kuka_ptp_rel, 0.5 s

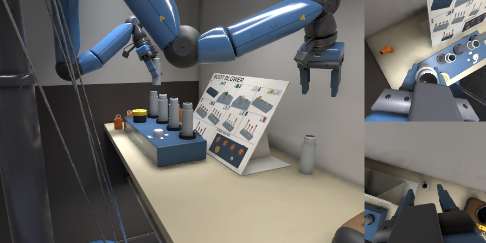R joints 31 29 85 20 -98 -47, 611 -443 248, 40 16 -90, 37 -93 0, 60. L joints 5 -9 139 20 -110 -37, 399 173 259, 33 -29 -90, -67 -74 -1, 40. Torso joints 786. Base. Camera -45 -890 330, 46 86 -24, 88 -47 1

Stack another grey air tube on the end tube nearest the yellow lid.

R: PTP_REL {A1 -0.81, A2 -1.95, A3 -8.52, A4 -0.38, A5 10.12, A6 -2.87}
L: PTP_REL {A1 0.16, A2 -2.11, A3 1.98, A4 0.17, A5 0.03, A6 -0.31}
L: GRIP(31.3)
